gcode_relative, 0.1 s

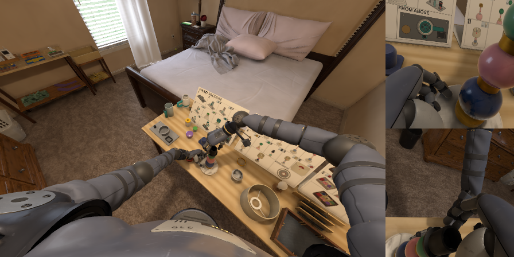R 466 -44 249, 1 0 -100, -41 91 0, 46, tips 15 16 124, 24 77 125, 6 77 125, -10 41 66, -21 39 59. L 481 -12 39, -32 -71 -63, -91 42 -1, 33, tips 17 -13 124, 16 -79 125, 6 -43 73, -10 -41 65, -21 -40 58. Base. Camera 122 11 858, 60 10 -79, 16 -99 0

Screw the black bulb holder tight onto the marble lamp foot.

T1 G91 G1 X0.0 Y0.0 Z0.0 A0.1 B0.0 C11.4 S46.0
T2 G91 G1 X0.0 Y0.0 Z0.0 A0.0 B0.0 C0.0 S37.6
